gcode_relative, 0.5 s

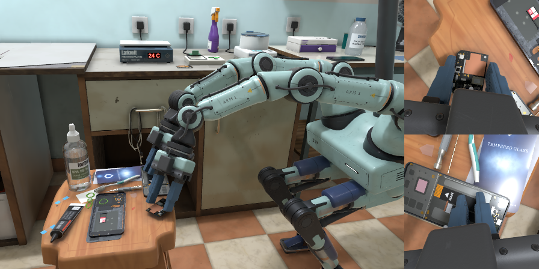R 635 1 512, 46 25 -85, 50 -87 2, 13. L 627 177 517, 40 37 -84, 68 -73 0, 45. Camera 693 821 984, -23 -89 -40, -97 23 4

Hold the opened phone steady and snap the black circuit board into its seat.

T2 G91 G1 X0.7 Y-64.8 Z6.7 A0.8 B-0.9 C-31.6 S37.0
